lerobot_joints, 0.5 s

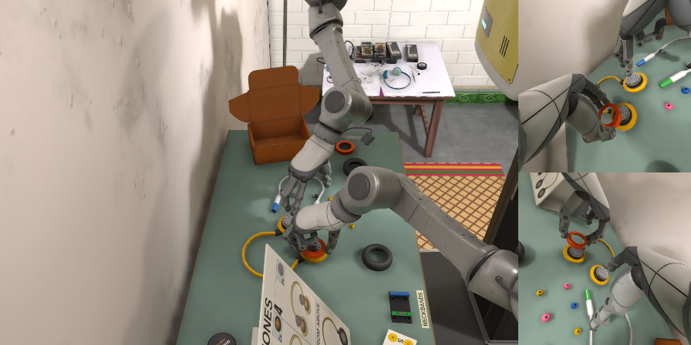R joints 66 28 -109 109 10 -55 92, 485 69 65, 0 0 -100, 77 64 0, 104, tips 9 -10 133, 25 111 135, 7 112 135, -11 44 71. L joints 9 46 -51 122 4 -66 56, 486 212 56, 0 0 -100, -98 17 0, 46, tips 13 -18 134, 26 -81 135, 7 -79 134, -11 -47 60. Torso joints 849. Camera 528 898 887, 7 -74 -67, -100 -3 -6
{"right_j1.pos": 66.1, "right_j2.pos": 27.6, "right_j3.pos": -109.1, "right_j4.pos": 109.1, "right_j5.pos": 10.4, "right_j6.pos": -54.8, "right_j7.pos": 92.5, "right_grip.pos": 100, "right_thumb_x.pos": 8.7, "right_thumb_y.pos": -10.4, "right_thumb_z.pos": 132.9, "right_index_x.pos": 25.5, "right_index_y.pos": 111.1, "right_index_z.pos": 135.3, "right_middle_x.pos": 6.8, "right_middle_y.pos": 112.5, "right_middle_z.pos": 135.0, "right_ring_x.pos": -10.9, "right_ring_y.pos": 43.5, "right_ring_z.pos": 71.4, "left_j1.pos": 9.4, "left_j2.pos": 45.6, "left_j3.pos": -51.0, "left_j4.pos": 121.6, "left_j5.pos": 4.2, "left_j6.pos": -66.0, "left_j7.pos": 56.5, "left_grip.pos": 44, "left_thumb_x.pos": 13.2, "left_thumb_y.pos": -17.8, "left_thumb_z.pos": 134.1, "left_index_x.pos": 25.6, "left_index_y.pos": -80.6, "left_index_z.pos": 135.5, "left_middle_x.pos": 6.8, "left_middle_y.pos": -79.2, "left_middle_z.pos": 134.4, "left_ring_x.pos": -10.8, "left_ring_y.pos": -47.1, "left_ring_z.pos": 60.1, "t1.pos": 849.1}

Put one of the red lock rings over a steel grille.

{"right_j1.pos": 64.7, "right_j2.pos": 26.4, "right_j3.pos": -110.2, "right_j4.pos": 105.7, "right_j5.pos": 8.7, "right_j6.pos": -52.5, "right_j7.pos": 92.9, "right_grip.pos": 100, "right_thumb_x.pos": 8.7, "right_thumb_y.pos": -10.6, "right_thumb_z.pos": 133.3, "right_index_x.pos": 25.7, "right_index_y.pos": 112.0, "right_index_z.pos": 135.1, "right_middle_x.pos": 7.2, "right_middle_y.pos": 112.2, "right_middle_z.pos": 135.1, "right_ring_x.pos": -10.9, "right_ring_y.pos": 43.5, "right_ring_z.pos": 71.5, "left_j1.pos": 9.1, "left_j2.pos": 42.1, "left_j3.pos": -52.4, "left_j4.pos": 118.6, "left_j5.pos": 1.2, "left_j6.pos": -65.1, "left_j7.pos": 56.9, "left_grip.pos": 30, "left_thumb_x.pos": 12.2, "left_thumb_y.pos": -33.0, "left_thumb_z.pos": 131.3, "left_index_x.pos": 25.6, "left_index_y.pos": -73.5, "left_index_z.pos": 134.5, "left_middle_x.pos": 6.8, "left_middle_y.pos": -73.1, "left_middle_z.pos": 133.4, "left_ring_x.pos": -10.8, "left_ring_y.pos": -46.5, "left_ring_z.pos": 60.5, "t1.pos": 848.4}
